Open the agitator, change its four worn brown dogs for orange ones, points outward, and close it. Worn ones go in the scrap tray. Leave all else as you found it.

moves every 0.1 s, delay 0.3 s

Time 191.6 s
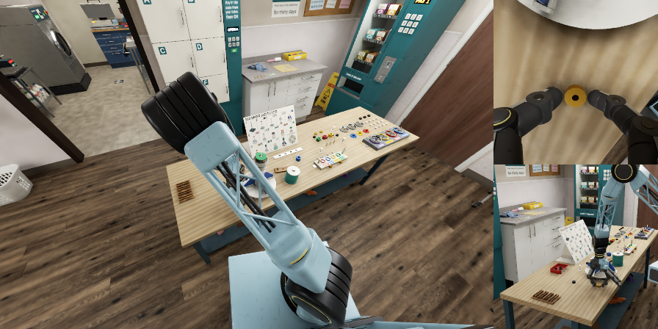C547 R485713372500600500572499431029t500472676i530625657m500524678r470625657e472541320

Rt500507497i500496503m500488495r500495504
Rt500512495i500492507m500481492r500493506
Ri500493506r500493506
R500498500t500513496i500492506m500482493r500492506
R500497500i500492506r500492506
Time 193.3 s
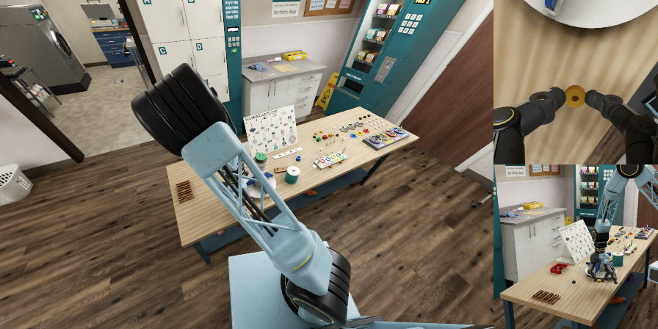C547 R485702372500600500573499431022t500475676i530599675m500521678r470600674e474535312

R508437507500465499500i500497501
R508437507500465499500
R508437507499464499500
R509439509499461499500
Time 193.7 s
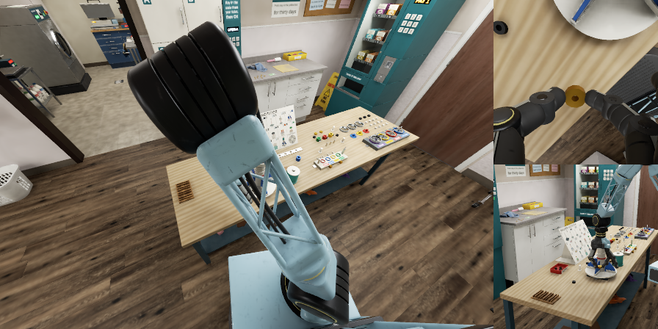C547 R487679374500600500591500459022t500475676i530597675m500521678r470596676e488521299

R510445510500458500500
R511461511500457500500e530490493
R513476513500458500500
R511489512499459499500
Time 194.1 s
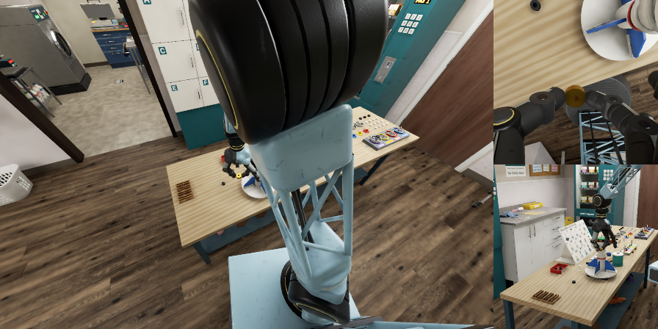C547 R490652377501600500599499511022t500475676i530594676m500521678r470595677e509510289

R509494509500459499500
R507496507500459500500
R507496507500460500500
R508497508500460500500
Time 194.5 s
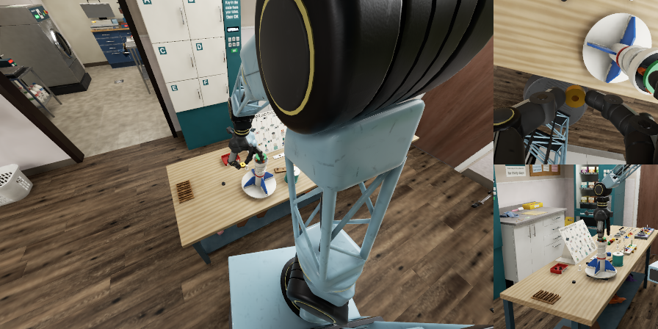C547 R495641381500600501579499561022t500475676i530594676m500521678r470595677e520507288

R508497508500460500500
R508497507500460500500
R508497507500461500500
R509497508500461500500
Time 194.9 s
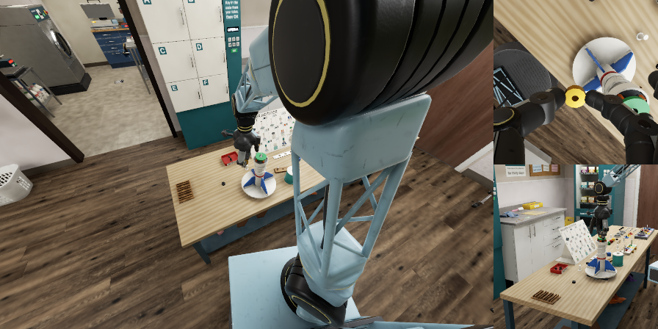C547 R498639385500600501523499597022t500475676i530594676m500521678r470595677e523506290

R509497509500461500500
R509497509500461500500e501501505
R509497509500461500500e501501504
R508497508500460500500e503501505
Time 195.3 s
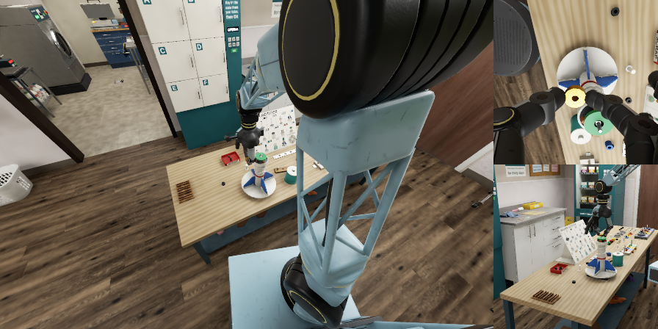C547 R502638388500600501466499594022t500475676i530594676m500521678r470595677e525506293

R509497508500460500500e504500505
R510497509501461500500
R509497509501461500500
R509497508500461500500
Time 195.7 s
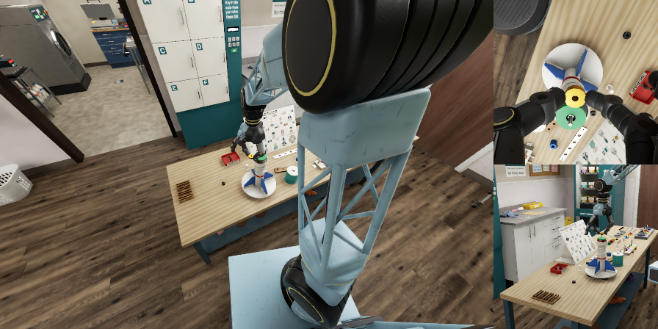C547 R505636392499600500419499559022t500475676i530594676m500521678r470595677e526507295

R509497508500461500500
R508497509500461500500
R508497509500460500500
R509497509500459500500
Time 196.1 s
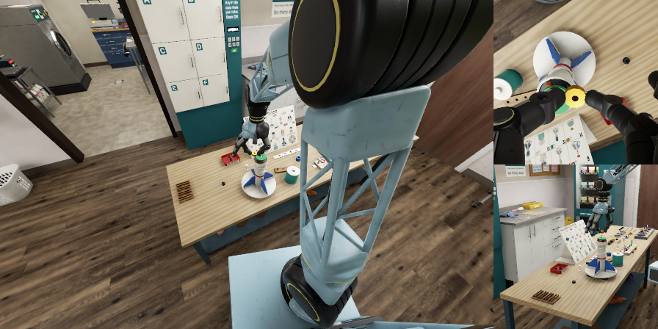C547 R509635395499600501401499512022t500475676i530594676m500521678r470595677e528507298

R510497508500459500500
R510496509501459500500
R509497509501459500500
R509497509500459500500e501502506
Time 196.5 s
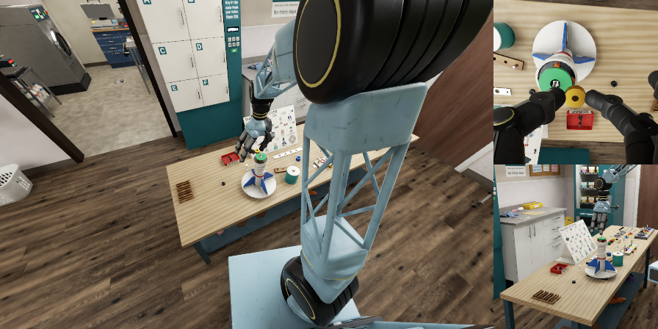C547 R513634399499600499414499448022t500475676i530594676m500521678r470595677e530508301

R508497508500461500500
R506498507500469500500
R505499504500479500500
R503499502500489500500
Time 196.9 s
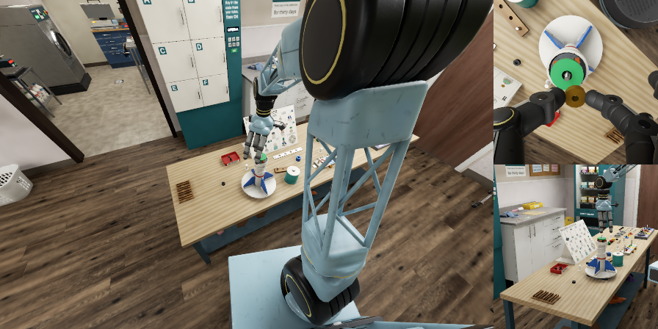C547 R516633403499600499453499412022t500475676i530594676m500521678r470595677e532508303

R501499501501496500500
R500499500501499500500
hold
R500500500
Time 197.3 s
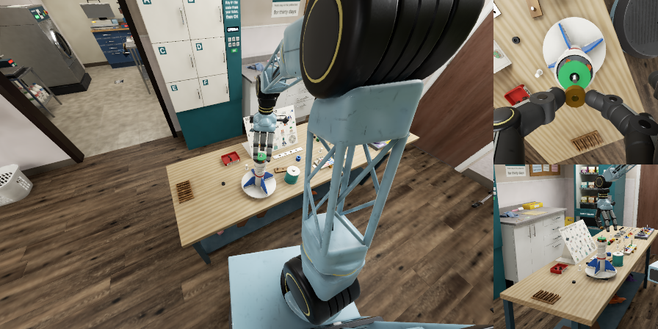C547 R519632405500600499492499400022t500475676i530594676m500521678r470595677e533509305

hold
R501502500
R500511500499500500500
R499520500
R499523500
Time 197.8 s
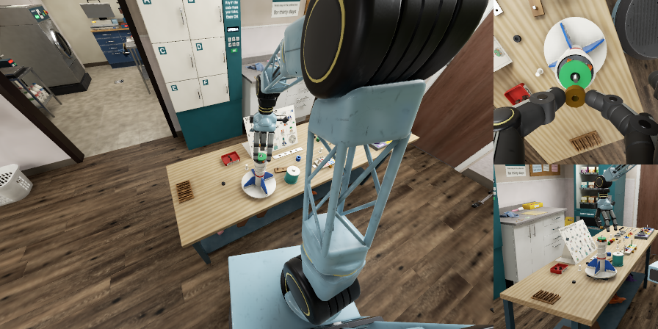C547 R519632405500600500493500400022t500475676i530594676m500521678r470595677e533508304

R500519499
R501512500
R500506500
R500504500
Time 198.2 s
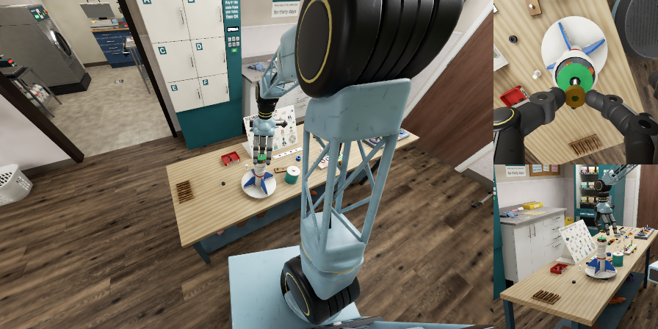C547 R519639405500600498493498400022t500475676i530594676m500521678r470595677e532510308

R500504499
R500503500
hold
hold
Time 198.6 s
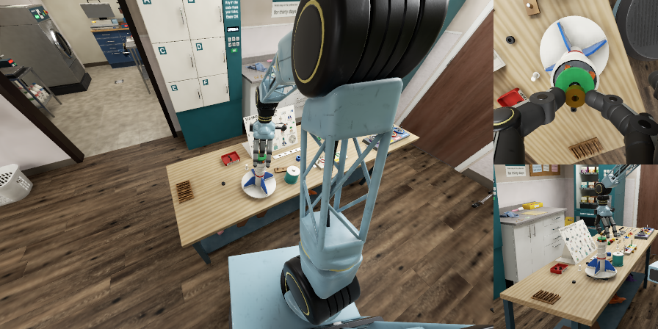C547 R519643405500600499493499400022t500475676i530594676m500521678r470595677e531511310

R500502500t500513496m500480493
R500505500t500514495m500479492
R500506500
R500505500500502500500
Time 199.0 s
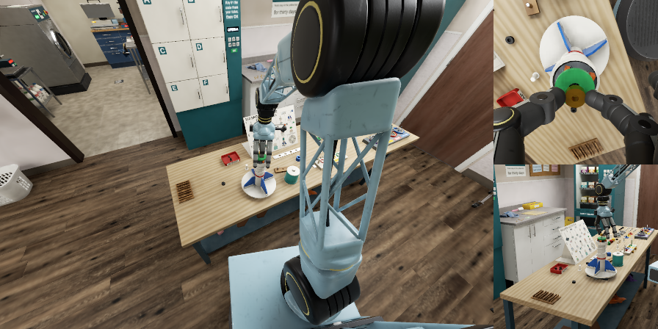C547 R519644405500600499493499400022t500475676i530594676m500521678r470595677e531511310

R499503500500517500500
R499501499500534500500
R499501499500542500500e489500497
R499501500500544500500
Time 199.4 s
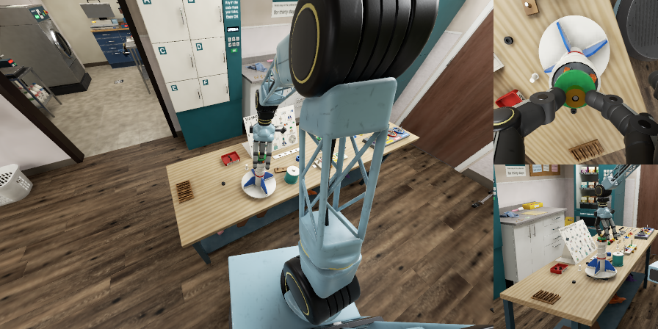C547 R519646405500600499492499400022t500476675i530594676m500521678r470595677e531511311

R499501500500545499500
R499500500500546499500
R499501500500546500500
R499501501500545500500
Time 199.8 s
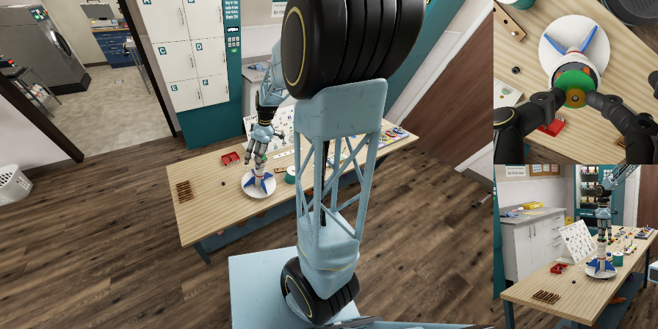C547 R518646405499600499441499419022t500476675i530594676m500521678r470595677e527511311

R499500501500545500500e487502498
R499501501500545500500
R499501501500545500500
R500500501500545500500
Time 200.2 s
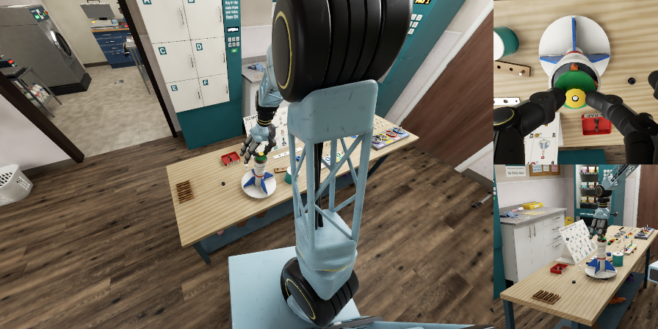C547 R518646405499600500404499473022t500476675i530594676m500521678r470595677e524512310

R499500501500546500500e486503498
R500501501500546500500
R500501501500547500500
R500500501500547500500e482504499
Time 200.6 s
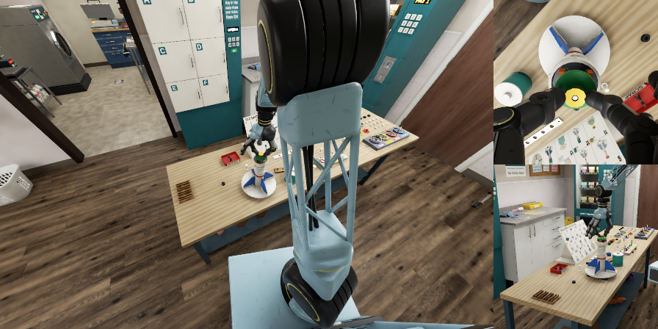C547 R518646405499600500407499538022t500475675i530594676m500521678r470595677e519512309

R500500501500547500500
R500500501500547500500
R501500501500547500500
R500500501500548500500e477509499
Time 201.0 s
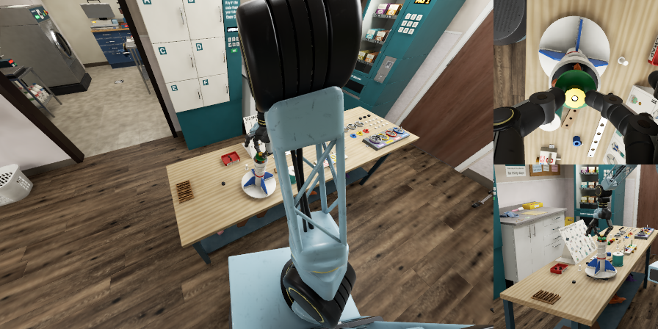C547 R518646406499600501453499588022t500475675i530594676m500521678r470595677e512514308

R500500501500548500500
R500500501500549500500
R501500501500549500500e473512500
R501500500500550500500
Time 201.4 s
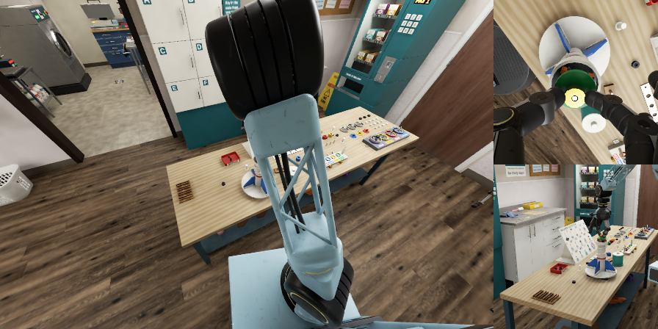C547 R518646406500600501520499598022t500475675i530594676m500520678r470595677e504516308

R500500500500550500500
R500500500500551500500e467519501
R500500500500551500500
R499500500500551500500
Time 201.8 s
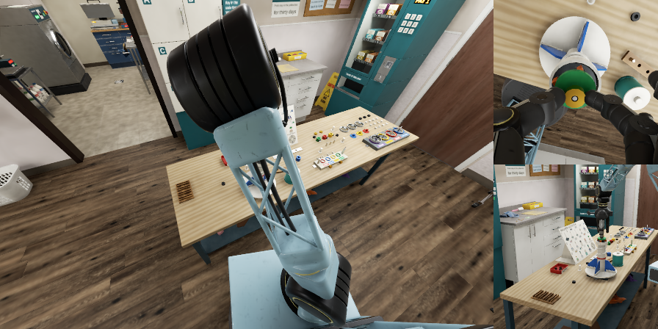C547 R519646406501600501580499560022t500475675i530594676m500521678r470595677e494521307

R500500500499550500500e468524504
R499500500499549500500
R499500500500548500500e469526504
R499500499500548501500
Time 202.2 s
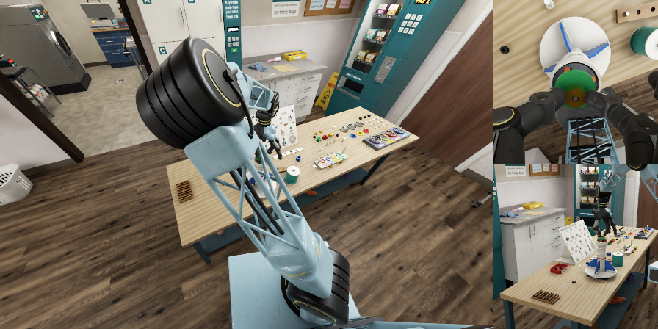C547 R519646405501600500600499498022t500476675i530594676m500521678r470595677e480529307

R499500500500548501500
R499500500500549500500e474529506
R498500500500548500500
R498500500499547500500e477529506
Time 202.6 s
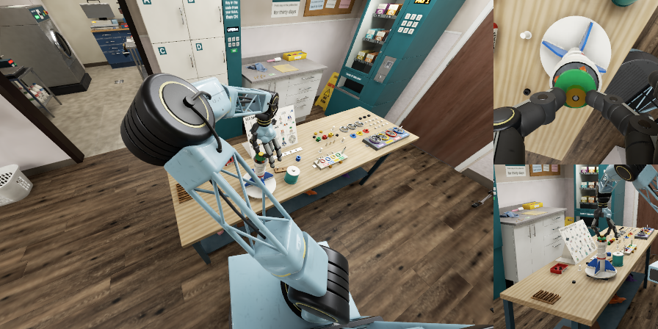C547 R519646405501600500567499426022t500476675i530594676m500521678r470595677e467540309

R498500500499546501500t500507498m500489496
R499500500500546501500t500499500m500501500e482528507
R500499500500541500500
R500500499500524500500t500499500m500502500
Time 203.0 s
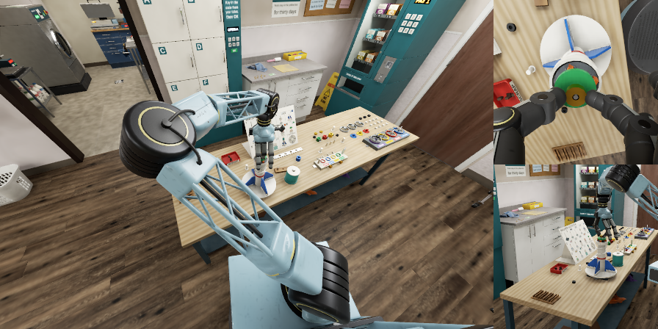C547 R519646405500600499502499400021t500476675i530594676m500521678r470595677e457552311

Rm500502500
Rt500499500m500502500
R501500500t500496499m500504500
hold
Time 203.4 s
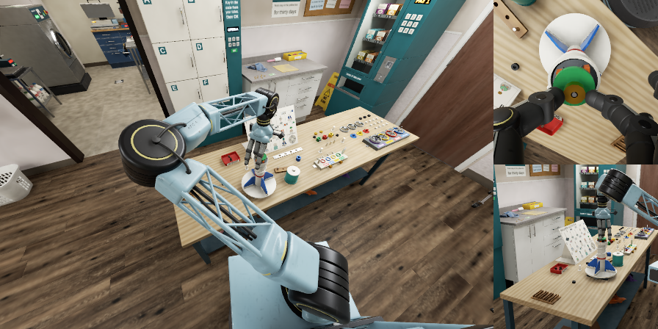C547 R518646405500600499450499414024t500474676i530594676m500522678r470595677e451561313

hold
Rt500499500i500514493m500502500r500515492
R501500500t500500501i500517491r500519490
Ri500521488r500518489
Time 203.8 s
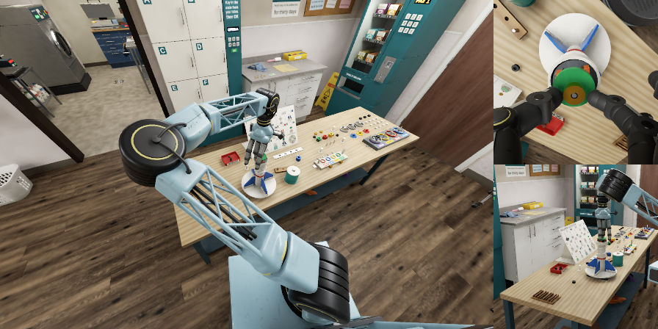C547 R518646405500600499449499414030t500471675i530594676m500525678r470595677e451561313

Ri500518488r500514490
Ri500513490r500510492
Ri500508493r500510492
R501499500500487500500
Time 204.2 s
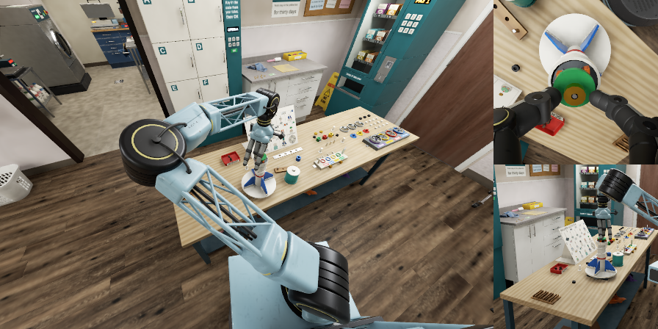C547 R519646405500600499449499414033t500470676i530610668m500527678r470611668e451561314

R502499499500469500500
R502498499500458500500r500501499e516475494
R502499499500455500500
R500500500500454500500
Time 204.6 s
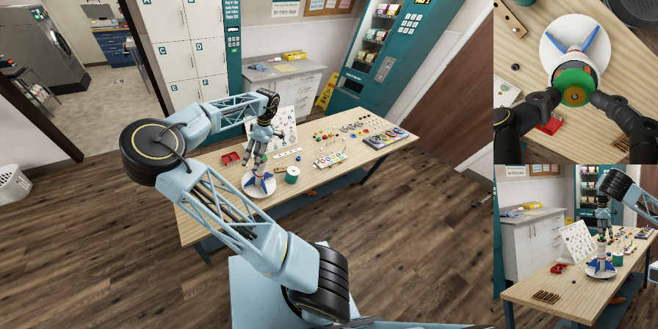C547 R519646405500600499456499410033t500470676i530624658m500527678r470624658e452560313

R501500500501453500500e520474494
R501499500501452500500r500502498
R500500500500451499500
R501500500500451499500
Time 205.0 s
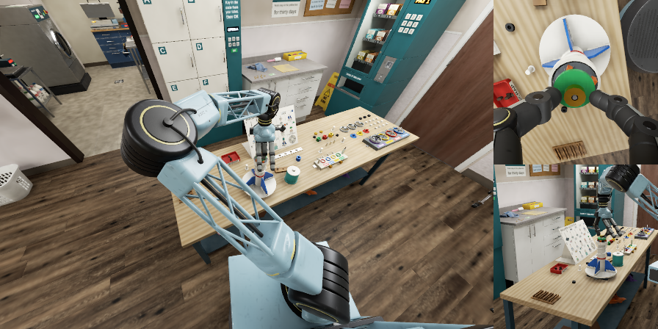C547 R519646405500600499510499401033t500470676i530624657m500527678r470623658e460548311

R502500501501452500500r500503497e527475495
R501499501501452500500
R500499500500451500500
R500500500500450500500
